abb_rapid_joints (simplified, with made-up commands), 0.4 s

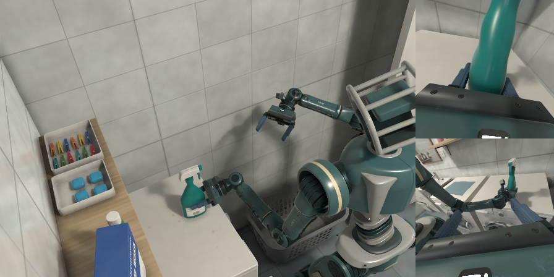R joints 66 4 -54 66 -60 78 -67, 451 142 279, -45 84 -29, 88 47 -1, 110. L joints 10 9 10 92 114 75 71, 445 535 79, 15 96 -22, 99 -16 -2, 57. Torso joints 450. Camera -546 814 1332, 70 -27 -66, -43 -90 -9
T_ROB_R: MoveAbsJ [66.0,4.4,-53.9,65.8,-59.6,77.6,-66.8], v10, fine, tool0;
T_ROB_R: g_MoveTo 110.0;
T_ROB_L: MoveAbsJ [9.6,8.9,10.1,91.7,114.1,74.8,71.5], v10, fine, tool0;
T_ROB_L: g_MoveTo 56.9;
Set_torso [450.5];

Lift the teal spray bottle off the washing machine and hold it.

T_ROB_R: MoveAbsJ [65.9,4.6,-53.8,66.2,-59.6,77.6,-66.7], v10, fine, tool0;
T_ROB_L: MoveAbsJ [9.1,6.9,8.8,97.8,114.0,76.8,66.4], v80, fine, tool0;
T_ROB_L: g_MoveTo 47.0;
